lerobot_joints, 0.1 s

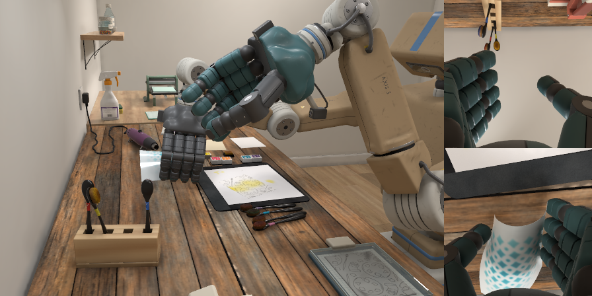R joints 89 17 48 18 -115 -70, 778 -152 51, 14 1 -99, 9 100 3, 80, tips 0 -55 180, 43 50 183, 14 50 183, -14 50 183, -43 50 183. L joints 82 39 92 29 -107 -71, 774 279 294, 81 0 -59, 0 100 0, 60, tips 0 44 180, 43 -42 183, 14 -42 183, -14 -42 183, -43 -42 183. Torso joints 217. Camera 904 857 433, -23 -92 -30, -97 23 3
{"right_j1.pos": 89.5, "right_j2.pos": 16.5, "right_j3.pos": 47.8, "right_j4.pos": 18.3, "right_j5.pos": -114.7, "right_j6.pos": -69.9, "right_grip.pos": 51, "right_thumb_x.pos": 0.0, "right_thumb_y.pos": -55.4, "right_thumb_z.pos": 180.0, "right_index_x.pos": 42.7, "right_index_y.pos": 50.4, "right_index_z.pos": 183.5, "right_middle_x.pos": 14.2, "right_middle_y.pos": 50.4, "right_middle_z.pos": 183.5, "right_ring_x.pos": -14.2, "right_ring_y.pos": 50.4, "right_ring_z.pos": 183.5, "right_little_x.pos": -42.7, "right_little_y.pos": 50.4, "right_little_z.pos": 183.5, "left_j1.pos": 81.9, "left_j2.pos": 38.9, "left_j3.pos": 92.0, "left_j4.pos": 29.4, "left_j5.pos": -106.5, "left_j6.pos": -71.4, "left_grip.pos": 38, "left_thumb_x.pos": 0.0, "left_thumb_y.pos": 43.7, "left_thumb_z.pos": 180.4, "left_index_x.pos": 42.7, "left_index_y.pos": -41.6, "left_index_z.pos": 183.2, "left_middle_x.pos": 14.2, "left_middle_y.pos": -41.6, "left_middle_z.pos": 183.2, "left_ring_x.pos": -14.2, "left_ring_y.pos": -41.6, "left_ring_z.pos": 183.2, "left_little_x.pos": -42.7, "left_little_y.pos": -41.6, "left_little_z.pos": 183.2, "t1.pos": 216.6}

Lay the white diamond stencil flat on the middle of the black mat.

{"right_j1.pos": 85.5, "right_j2.pos": 16.6, "right_j3.pos": 57.5, "right_j4.pos": 18.0, "right_j5.pos": -114.3, "right_j6.pos": -68.5, "right_grip.pos": 50, "right_thumb_x.pos": 0.0, "right_thumb_y.pos": -53.8, "right_thumb_z.pos": 180.0, "right_index_x.pos": 42.7, "right_index_y.pos": 49.4, "right_index_z.pos": 183.4, "right_middle_x.pos": 14.2, "right_middle_y.pos": 49.4, "right_middle_z.pos": 183.4, "right_ring_x.pos": -14.2, "right_ring_y.pos": 49.4, "right_ring_z.pos": 183.4, "right_little_x.pos": -42.7, "right_little_y.pos": 49.4, "right_little_z.pos": 183.4, "left_j1.pos": 81.8, "left_j2.pos": 38.9, "left_j3.pos": 92.1, "left_j4.pos": 29.3, "left_j5.pos": -106.5, "left_j6.pos": -71.4, "left_grip.pos": 38, "left_thumb_x.pos": 0.0, "left_thumb_y.pos": 43.9, "left_thumb_z.pos": 180.4, "left_index_x.pos": 42.7, "left_index_y.pos": -41.7, "left_index_z.pos": 183.1, "left_middle_x.pos": 14.2, "left_middle_y.pos": -41.7, "left_middle_z.pos": 183.1, "left_ring_x.pos": -14.2, "left_ring_y.pos": -41.7, "left_ring_z.pos": 183.1, "left_little_x.pos": -42.7, "left_little_y.pos": -41.7, "left_little_z.pos": 183.1, "t1.pos": 216.5}
